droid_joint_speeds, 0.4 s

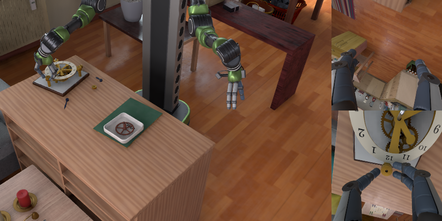R joints 0 26 61 -39 -77 -101, 636 -285 884, -1 1 -100, -29 96 1, 27, tips 0 -23 145, 12 22 147, -12 20 146. L joints 41 35 74 -29 -110 -44, 531 685 1057, 33 34 -88, -94 6 -33, 126, tips 0 75 145, 12 -74 147, -12 -74 147. Torso joints 746. Base. Camera 1762 930 2073, -67 -32 -67, -46 89 4

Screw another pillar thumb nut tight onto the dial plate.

[0.19, -0.26, 0.39, 1.09, 0.85, -2.24, 0.84, 0.000, 0.015, 0.001, 0.000, -0.013, 0.000, 0.000, -0.017, 0.001, 0.00, 0.00, 0.00, 0.00, 0.00, 0.00, 0.00, 0.000, 0.000, 0.000, 0.000, 0.000, 0.000, 0.000, 0.000, 0.000, 0.000, 0.000, 0.000, 0.000]
